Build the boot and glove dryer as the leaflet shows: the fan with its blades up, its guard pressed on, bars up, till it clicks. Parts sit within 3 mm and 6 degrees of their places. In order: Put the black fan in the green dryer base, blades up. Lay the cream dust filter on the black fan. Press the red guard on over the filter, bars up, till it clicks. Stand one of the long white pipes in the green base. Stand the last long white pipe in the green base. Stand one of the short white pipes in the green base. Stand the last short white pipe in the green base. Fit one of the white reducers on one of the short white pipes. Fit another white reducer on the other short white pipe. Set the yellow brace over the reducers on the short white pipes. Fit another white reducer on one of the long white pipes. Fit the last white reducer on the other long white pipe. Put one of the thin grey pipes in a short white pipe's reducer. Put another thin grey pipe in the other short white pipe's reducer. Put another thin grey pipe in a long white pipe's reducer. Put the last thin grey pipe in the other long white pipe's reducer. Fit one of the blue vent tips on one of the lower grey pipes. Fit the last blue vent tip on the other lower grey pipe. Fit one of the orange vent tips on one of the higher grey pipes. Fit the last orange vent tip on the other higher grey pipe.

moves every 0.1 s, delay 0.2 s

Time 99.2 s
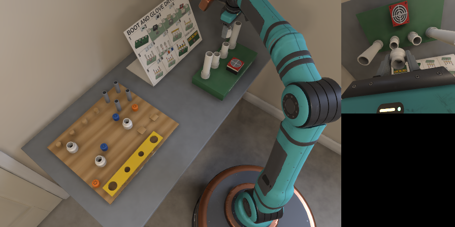C560 R567701470500600499440499420041

R501514499
hold
R499501498
hold
hold
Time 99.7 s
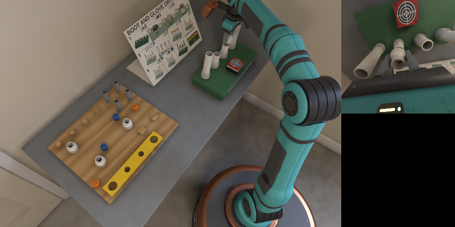C560 R570710472500600500439500421041

R500500499
R499503498
R499508498
R499513498
R499516498
R500517498
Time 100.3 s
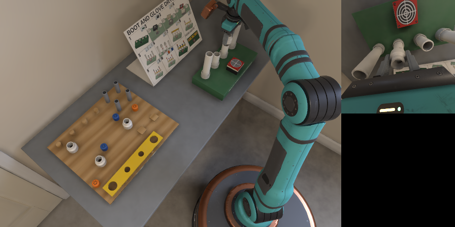C560 R569711472500600500439500421041

R500516498
R500513499
R500510499
R500505499
hold
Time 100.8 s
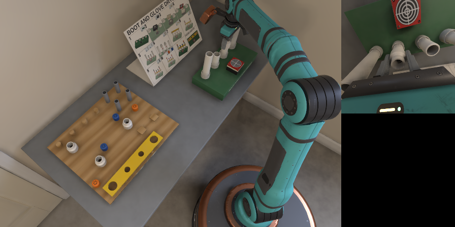C560 R569719472500600500439500421041

hold
R500500499500500500519
hold
hold
hold
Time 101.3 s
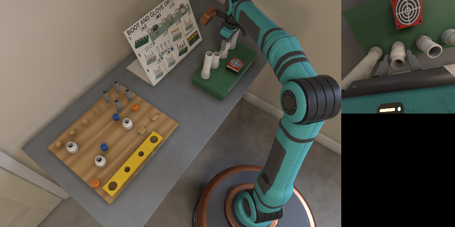C560 R569720472500600500439500421055

R499496498
R499491498
R499482498
R499468498
R495456495
R486446489
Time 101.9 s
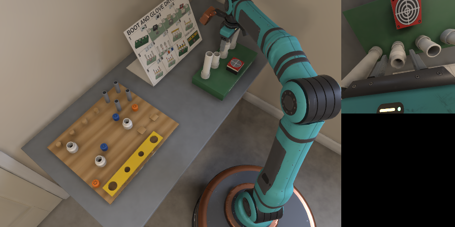C560 R569719471500600500439500421060

R475444481
R463450472
R453462464
R447476459
R444487457
